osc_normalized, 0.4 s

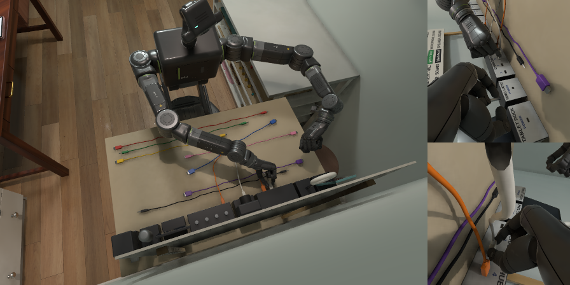R 735 185 38, 82 9 -56, -10 99 2, 1, tips 18 36 123, 15 60 126, 7 45 62, -10 43 56, -22 41 51. L 671 397 100, 78 0 -63, 0 100 0, 7, tips 18 -31 106, 18 -63 107, 7 -43 74, -10 -40 66, -22 -39 60. Base. Camera 898 -179 997, -39 18 -90, 30 95 6

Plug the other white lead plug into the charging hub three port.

[0.017, -0.006, 0.003, 0.002, 0.052, 0.035, 1.00, 0.000, 0.000, 0.000, 0.000, -0.005, -0.006, 0.000, 0.000, 0.000, 0.000, 0.000, 0.000, 0.000, 0.000, 0.000, 0.002, 0.000, -0.002, 0.000, 0.000, 0.000, 0.85, 0.000, 0.000, 0.000, 0.000, 0.000, 0.000, 0.000, 0.000, 0.000, 0.000, 0.000, 0.000, 0.000, 0.000, 0.000, 0.000, 0.000, 0.000]
